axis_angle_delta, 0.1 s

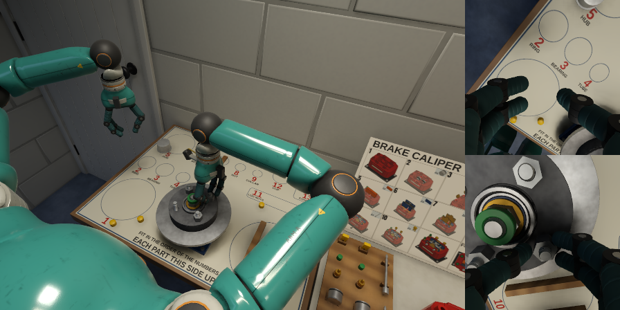R 421 -64 132, 0 -1 -100, 99 -15 0, 20, tips 0 -19 145, 12 17 146, -12 20 147. L 479 259 211, 0 0 -100, 62 -78 0, 27, tips 0 23 145, 12 -21 146, -12 -22 146. Base. Camera 19 -293 710, 68 28 -67, 42 -91 5

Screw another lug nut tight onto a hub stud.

right position: 0.0 -0.2 0.1; rotation: 0.00 0.02 1.00 28.5; gripper: 2.2; thumb: 0.0 -0.2 0.0; index: 0.0 0.2 0.0; middle: 0.0 -0.1 0.0
left position: 0.0 0.0 0.0; gripper: 2.7; thumb: 0.0 0.0 0.0; index: 0.0 0.1 0.0; middle: 0.0 0.1 0.0
